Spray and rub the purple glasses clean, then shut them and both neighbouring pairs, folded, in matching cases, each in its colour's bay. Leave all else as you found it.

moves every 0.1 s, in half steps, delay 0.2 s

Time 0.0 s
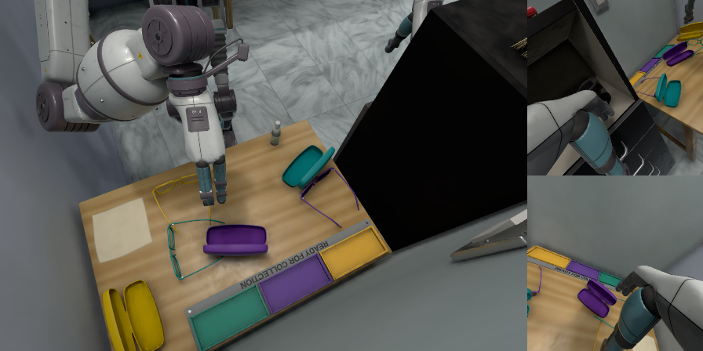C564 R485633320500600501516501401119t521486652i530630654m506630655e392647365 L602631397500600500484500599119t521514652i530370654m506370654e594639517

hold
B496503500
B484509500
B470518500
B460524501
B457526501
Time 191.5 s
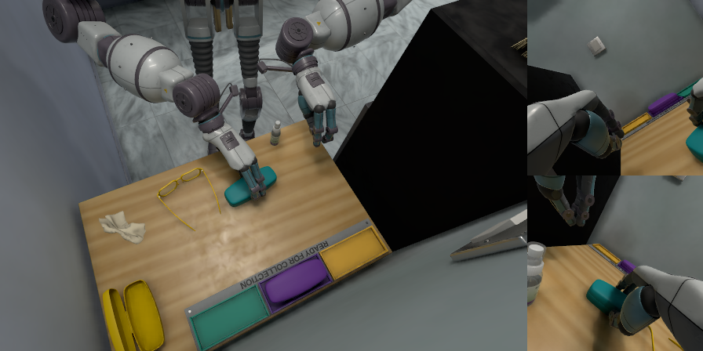C564 R500679337512598485559481422055t522554649i531630653m506628655e384635431 L549651352525582448464557574000t521450653i534437655m509437654e621608466

R500472500e493492488
R499446493
R495430463500502500500
R493432431500504500500
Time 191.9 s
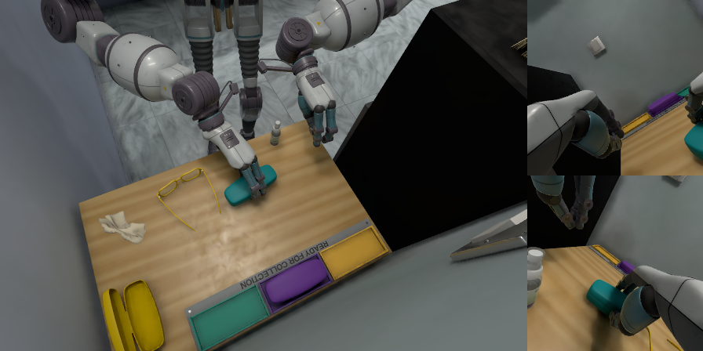C564 R500672336512598484559480422055t522554649i531630653m506628655e383634428 L549651352525582448464558573000t521450653i534437655m509437654e621608466

R489440401500508500500
R486458388502510499500
R486474380500510500500
R485480379499510498500e528472433
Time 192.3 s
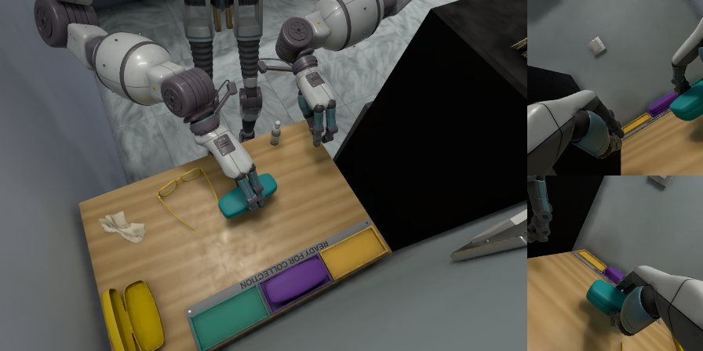C564 R498662318511598485556481419055t522554649i531630653m506628655e386629415 L549651352525582448464557573000t521450653i534437655m509437654e621608466

R486490380499510498500
R485500379497510500500
R485512379497510500500
R486520380497510500500
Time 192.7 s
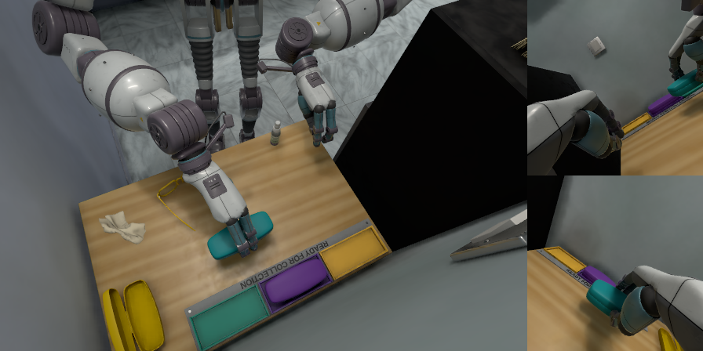C564 R495660289510598484549481415055t522554649i531630653m506628655e394623401 L549651352525582448464557573000t521450653i534437655m509437654e621608466

R487532385498510501500
R487542392498508501500
R488544415497506500500
R492536442
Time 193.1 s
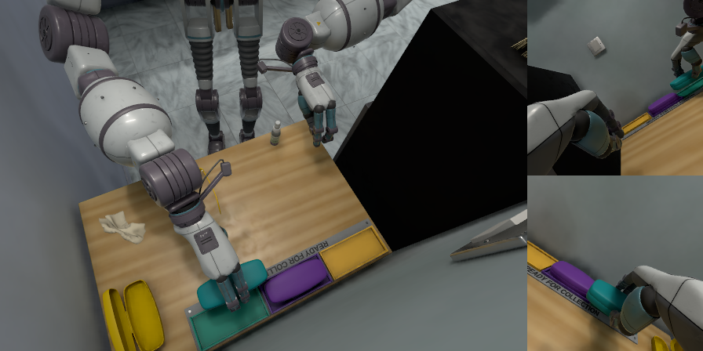C564 R492666268509598484544482412055t522554649i531630653m506628655e406617389 L549651352525582448464557573000t521450653i534437655m509437654e621608466

R496522473497502500500
R498508491497502500500
R498502501
hold
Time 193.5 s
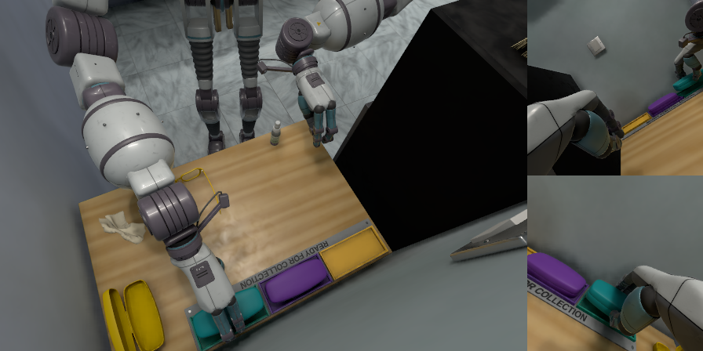C564 R491671259509598483542481411055t522554649i531630653m506628655e411614386 L549651352525582448464557574000t521450653i534437655m509437654e621608466

R500500500498500501500
hold
R500502500
R502510496
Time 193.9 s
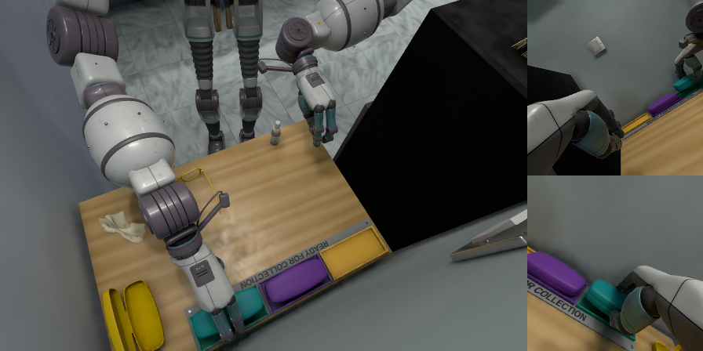C564 R491671259509598482542481412055t522554649i531630653m506628655e411614386 L549651352525582448464557574000t521450653i534437655m509437654e621608466

R502518490497498500500
R504522489
R501522492
R502520496
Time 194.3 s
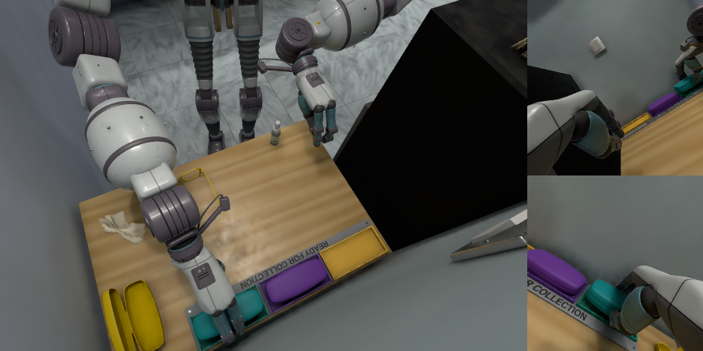C564 R492675258509598482543480412055t522554649i531630653m506628655e413614385 L549651352525582448464557574000t521450653i534437655m509437654e621608466

R499518498
R500510500
hold
hold
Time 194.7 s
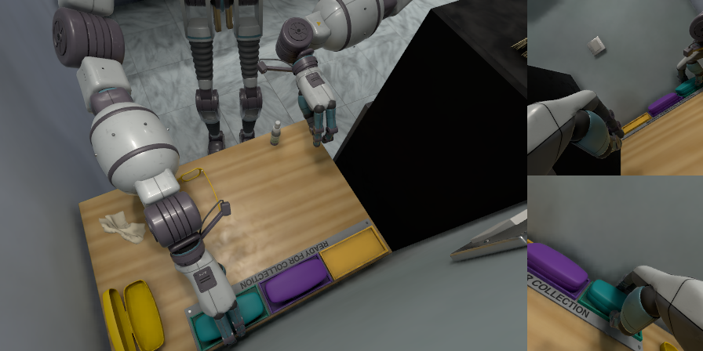C564 R492678257509598482543480412055t522554649i531630653m506628655e414614385 L549651352525582448464557574000t521450653i534437655m509437654e621608466

Rt501498500i500499500m500499500
Rt502496500i500499500m500499500
Rt502496500i500501500m500499500
Rt502499499
Rt501502499m500501500
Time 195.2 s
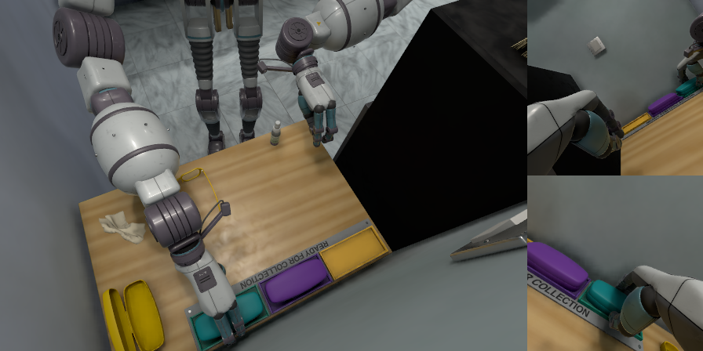C564 R492678257509598481543479412059t523550650i531630652m506628655e414614385 L549651352525582448464557574000t521450653i534437655m509437654e621608466

Rt499503500i500499500
hold
Rt498503500
Rt497504500m500499500
Rt497505500
hold
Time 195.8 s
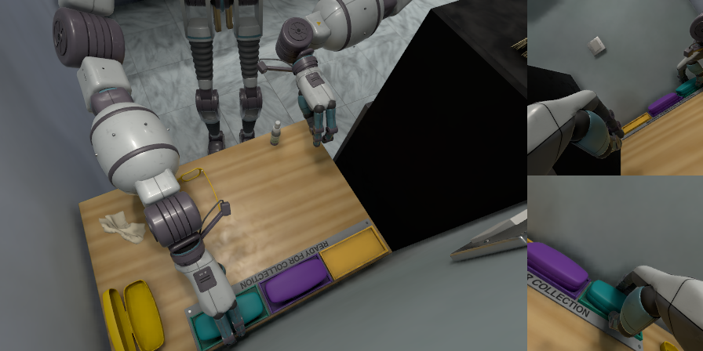C564 R492678257509598481543479412058t523552650i531631652m506629655e414614385 L549651352525582448464557574000t521450653i534437655m509437654e621608466

Rt500503498
R500498500t502502497
R500484500501498502500t503501496 Lt500503500i500496500m500495500
R497462503t504501497e479490494 Lt500512501i502487501m501486501
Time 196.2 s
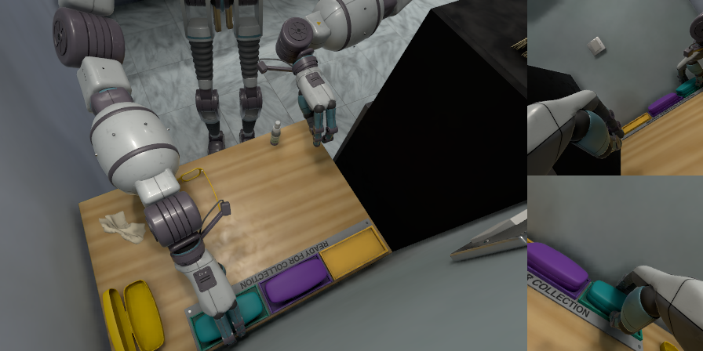C564 R492678257509598482543480412057t521553649i531631652m506630655e414614385 L549651352525582448464557574000t521450653i534437655m509437654e621608466

R491438515499500498500t503501498e460496504 Lt500517500i502479501m500482501
R487434531t501499501 Lt500514500i500484500m500485500
R489458527499500498500t498493504 Lt500508500
R496482511t497491505
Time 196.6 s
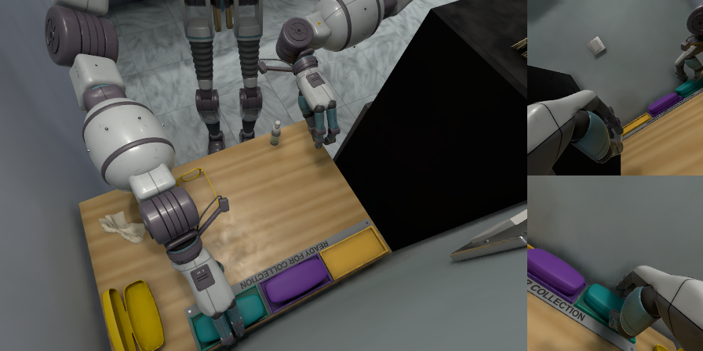C564 R490667260509598481543479412056t525553647i531630652m506628655e407614386 L549651352524582448464557574026t521465653i535418655m509419655e621608466

Rt497492504
R503502497t498495503
hold
Rt500499501
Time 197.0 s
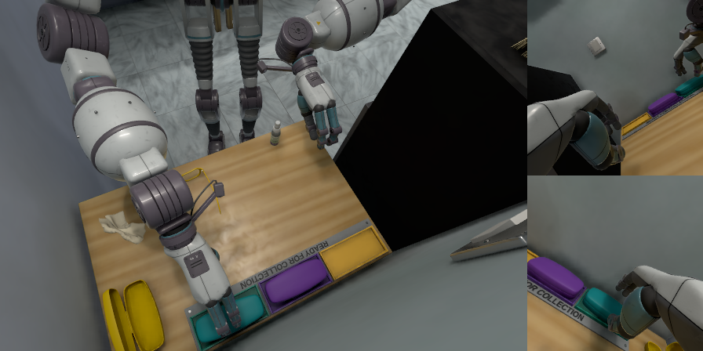C564 R489665262509598481543479412065t522544652i531630652m506628655e406614387 L549651352525582448464557574032t521468653i534416655m509416654e621608466

Rt500492500i503493502m503500499
R492500499500510500500t500485500i503489502m503497500
R483504495502522499500t500486500i502487502m503494500
R472508494504538499500i501489501m501491500
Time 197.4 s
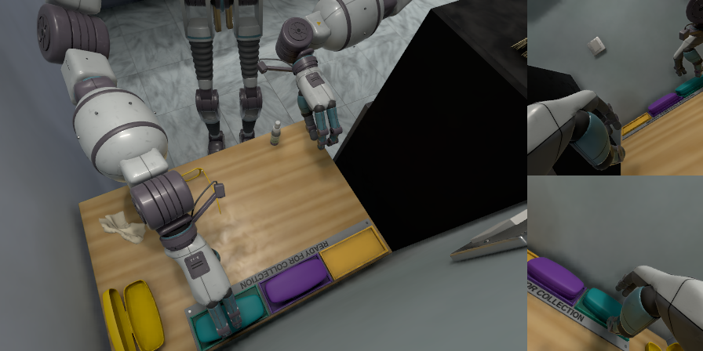C564 R489665262509598481543479412068t522538653i533626654m507628654e406615388 L549651352525582448464557573032t521468653i534416655m509416654e621608466

R465508492504550499500t500497500i500490500m500489500
R461508493503556500500t500499500i500490500m500489500
R460508491503560500500t500499500i500490500m500489500
R460510491503560500500i500489500m500490500
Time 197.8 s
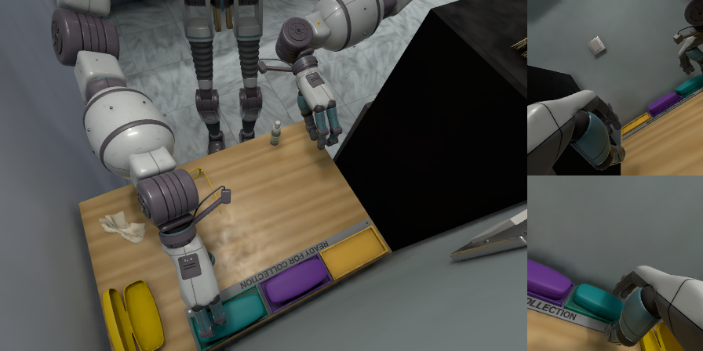C564 R481667260504598482510482402064t521527653i534609655m509614655e413620392 L549651352525582448464557574032t521468653i534416655m509416654e621608466

R461510490503560500500i500489500m500490500e553500496
R460510489504560502500i500489500m500490500
R460506489504560502500t500501500i500495500m500489500
R460508491506560501500i500495500m500489500
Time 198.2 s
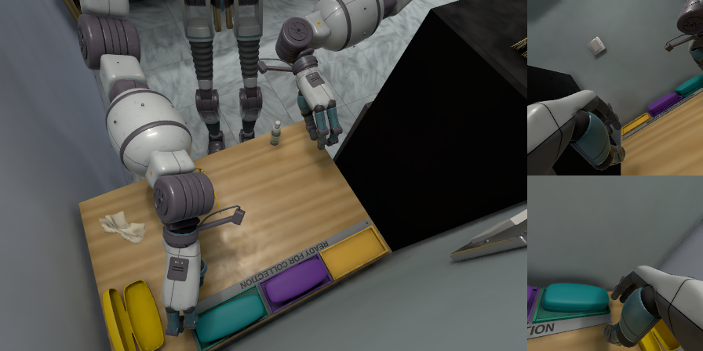C564 R472669258498599485467485407051t521526653i534595655m509601655e424621392 L549651352525582448464557573032t521468653i534416655m509416654e621608466

R460508491506560501500t500504499i500496499m500499499
R460506489504560502500t500498500i500499500m500499500
R457508488504558502500t500499500i500499500m500497500
R462508492504550502500t501507499i500496500m500495500
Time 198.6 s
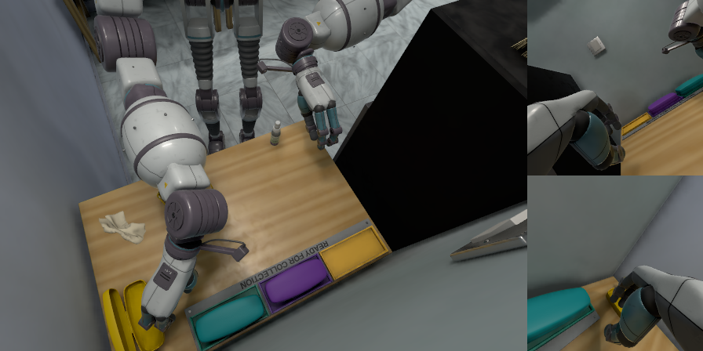C564 R463671256493599490430488429043t521528653i534590654m509594654e436615386 L549651352525582448464557573032t521468653i534416655m509416654e621608466

R471506493503540500500t500499500i500499500m500499500
R483502495501524502500t500498500m500499500
hold
R500500500501502502500
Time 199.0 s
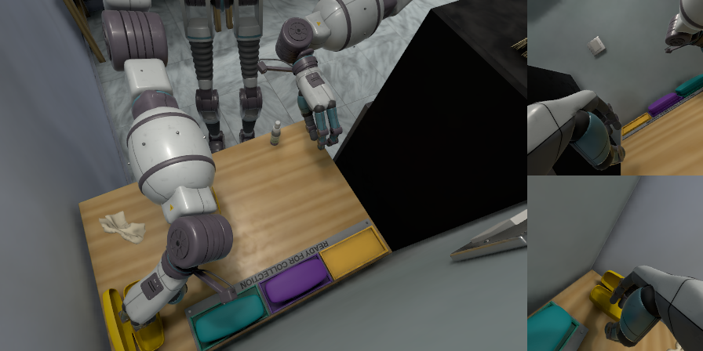C564 R457672255492599494413490451040t522529653i534588655m509590654e444606379 L549651352525582448464557573032t521468653i534416655m509416654e621608466

hold
hold
R500500500
hold
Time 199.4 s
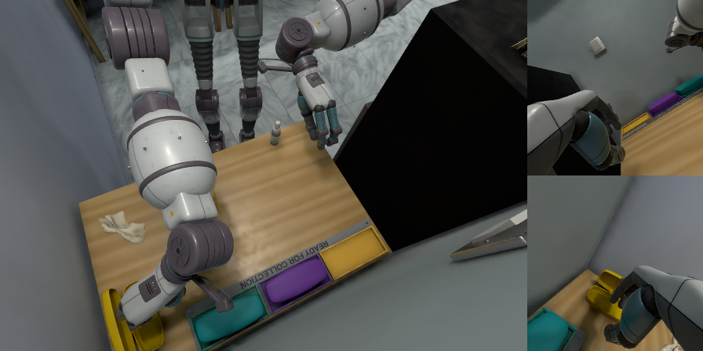C564 R457672255491599495413490453042t521527653i534589655m509589654e444605378 L549651352525582448464557574032t521468653i534416655m509416654e621608466

R496510498
R490526498
R489536496500502500500e495490491
R495536497e493486488
R504524502e497492493
